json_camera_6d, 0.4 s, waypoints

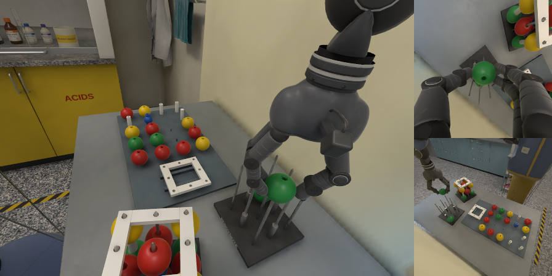R 128 78 327, -8 81 59, -96 -23 18, 43, tips 0 -33 176, 15 32 178, -15 32 178. Base. Camera 471, 9 -81 -59
{"arm": {"position": [0.128, 0.078, 0.327], "rotation": [-0.280, 0.546, -0.789, -0.956, -0.230, 0.180], "gripper": 0.043, "thumb": [0.000, -0.033, 0.176], "index": [0.015, 0.032, 0.178], "middle": [-0.015, 0.032, 0.178]}, "base": [0.000, 0.000, 0.000]}

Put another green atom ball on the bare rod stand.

{"arm": {"position": [0.121, 0.139, 0.372], "rotation": [-0.282, 0.561, -0.778, -0.957, -0.227, 0.182], "gripper": 0.028, "thumb": [0.000, -0.024, 0.174], "index": [0.015, 0.024, 0.176], "middle": [-0.015, 0.025, 0.177]}, "base": [0.000, 0.000, 0.000]}
